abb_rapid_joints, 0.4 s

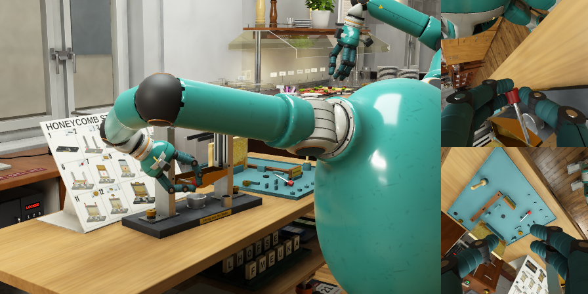R joints 129 94 -80 100 -63 98 62, 428 -320 366, 26 15 -95, -90 40 -18, 38, tips 0 -28 145, 12 27 147, -12 27 147. L joints 79 101 -83 103 -24 77 68, 343 306 129, -22 -77 -60, 29 54 -79, 8, tips 0 13 145, 12 -9 145, -12 -14 147. Torso joints 469. Base. Camera -729 1108 480, 76 -63 -19, -64 -77 0
T_ROB_R: MoveAbsJ [128.7,93.6,-79.6,99.7,-62.7,97.5,62.0], vmax, fine, tool0;
T_ROB_R: g_MoveTo 38.4;
T_ROB_R: Set_thumb [0.0,-28.2,145.3];
T_ROB_R: Set_index [11.5,27.0,146.7];
T_ROB_R: Set_middle [-11.5,27.4,146.8];
T_ROB_L: MoveAbsJ [78.7,101.3,-82.5,102.9,-24.3,76.8,67.6], vmax, fine, tool0;
T_ROB_L: g_MoveTo 7.9;
T_ROB_L: Set_thumb [0.0,13.3,145.5];
T_ROB_L: Set_index [11.5,-9.0,144.5];
T_ROB_L: Set_middle [-11.5,-14.4,147.0];
Set_torso [469.0];
Set_base [0.0,0.0,0.0];

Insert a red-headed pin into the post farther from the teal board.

T_ROB_R: Set_thumb [0.0,-27.9,145.2];
T_ROB_R: Set_index [11.5,26.6,146.6];
T_ROB_R: Set_middle [-11.5,27.7,146.8];
T_ROB_L: MoveAbsJ [78.4,101.2,-82.4,102.2,-24.2,75.7,67.1], vmax, fine, tool0;
T_ROB_L: g_MoveTo 0.0;
T_ROB_L: Set_thumb [0.0,8.2,143.4];
T_ROB_L: Set_index [11.5,-9.3,144.8];
T_ROB_L: Set_middle [-11.5,-5.9,144.0];
